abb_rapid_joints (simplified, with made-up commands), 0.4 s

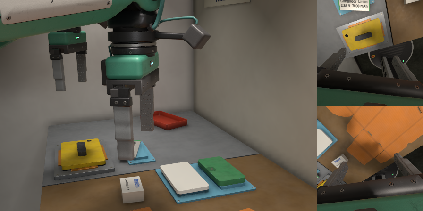R joints 41 10 -63 87 40 -98 61, 531 9 193, 0 0 -100, 0 -100 0, 110. L joints -22 4 11 137 9 -115 -5, 282 316 219, 0 0 -100, 0 -100 0, 110. Torso joints 823. Base. Camera 659 -441 353, -20 95 -24, 98 20 -3
T_ROB_R: MoveAbsJ [40.5,10.4,-62.8,86.8,40.2,-97.6,60.5], v10, fine, tool0;
T_ROB_R: g_MoveTo 110.0;
T_ROB_L: MoveAbsJ [-22.4,4.1,11.4,136.7,8.9,-115.1,-5.2], v10, fine, tool0;
T_ROB_L: g_MoveTo 110.0;
Set_torso [823.5];
Set_base [0.0,0.0,0.0];

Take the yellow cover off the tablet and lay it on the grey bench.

T_ROB_R: MoveAbsJ [40.4,10.4,-62.9,87.3,40.0,-97.9,60.9], v150, fine, tool0;
T_ROB_L: MoveAbsJ [-22.8,4.1,11.6,137.0,9.1,-114.9,-5.3], v150, fine, tool0;
Set_base [40.6,-13.4,-0.4];
